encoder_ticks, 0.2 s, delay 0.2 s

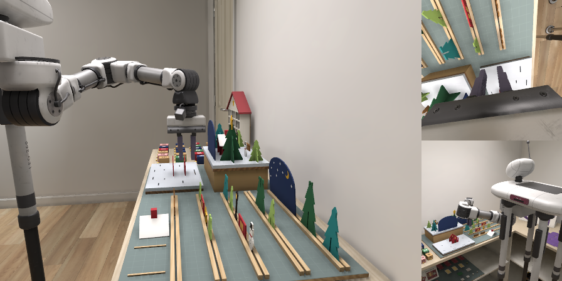R joints -77 106 89 126 76 82 43, 615 89 135, 0 0 -100, -100 0 0, 24. Torso joints 642. Base. Camera 571 -772 334, 13 98 -17, 99 -14 -1
1166,3251,3057,3480,2914,2981,2534,24,642,0,0,2048

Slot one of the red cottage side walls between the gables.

1349,3252,3093,3457,2929,2953,2381,24,642,0,0,2048
